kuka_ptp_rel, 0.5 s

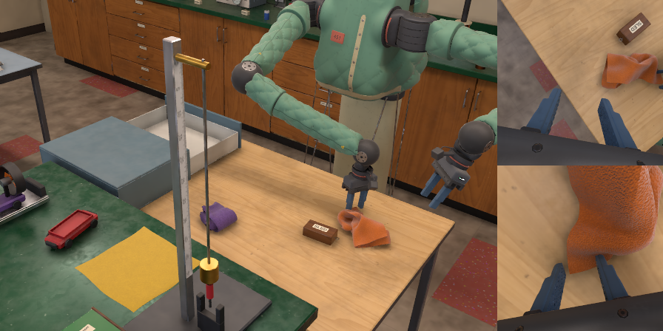R joints 77 -7 -106 87 74 -77 31, 577 344 24, 6 -3 -100, 92 -38 7, 41. L joints 91 87 -99 104 101 -61 -32, 691 622 240, 30 -30 -91, -70 -71 0, 50. Torso joints 755. Base. Camera 1967 1015 1065, -66 -55 -51, -64 76 2

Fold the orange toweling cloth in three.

R: PTP_REL {A1 -0.69, A2 0.15, A3 -0.33, A4 -1.19, A5 -0.34, A6 0.46, A7 -1.26}
R: GRIP(16.2)
L: PTP_REL {A1 -0.01, A2 -0.06, A3 -0.01, A4 -0.12, A5 0.07, A6 -0.01, A7 -0.07}
